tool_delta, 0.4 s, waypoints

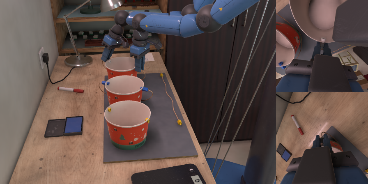R -168 556 1313, -41 91 4, 54 21 82, 14. L 4 560 1200, -2 100 8, 55 -5 83, 14. Base. Camera 1506, 0 50 87, 100 1 0

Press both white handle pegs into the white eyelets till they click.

R485500499500496500486 L514500498500505500486 B500500500
